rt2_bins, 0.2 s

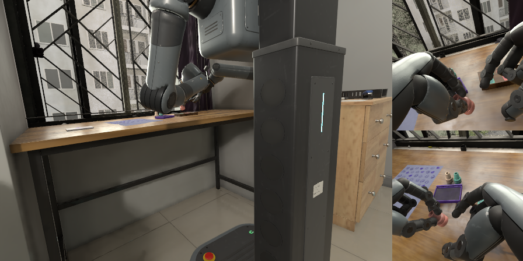R 545 -85 853, -31 64 -70, 95 25 -19, 28, tips 17 16 124, 26 77 125, 6 44 75, -13 40 67. L 550 -21 844, 38 -27 -89, -90 -34 -28, 6, tips 17 -36 123, 24 -56 124, 6 -61 124, -14 -43 56. Base. Camera -379 471 854, 84 -52 -16, -53 -84 -5

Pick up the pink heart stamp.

0 127 122 124 128 128 128 182 128 128 128 128 128 128 128 128 128 128 128 128 112 114 128 118 125 127 255 128 128 128 128 128 128 128 128 128 128 128 128 128 128 128
